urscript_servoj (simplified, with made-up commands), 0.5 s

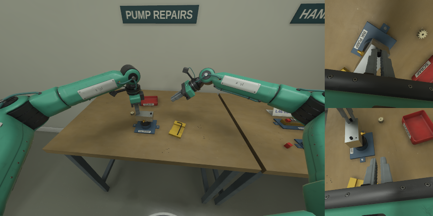R joints 96 48 -92 95 -56 51 -42, 655 -121 982, 14 74 -65, 98 -19 0, 8. L joints 92 27 -82 92 -88 98 167, 611 84 940, 0 -1 -100, 98 20 0, 8. Torso joints 521. Camera 142 -9 1324, 78 -7 -62, -9 -100 0
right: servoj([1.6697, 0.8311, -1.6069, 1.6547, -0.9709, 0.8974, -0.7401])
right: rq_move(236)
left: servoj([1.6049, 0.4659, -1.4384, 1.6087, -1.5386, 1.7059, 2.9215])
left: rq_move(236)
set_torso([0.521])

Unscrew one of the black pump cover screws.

right: rq_move(234)
left: servoj([1.5957, 0.4590, -1.4258, 1.5995, -1.5405, 1.7206, 2.0335])
left: rq_move(201)
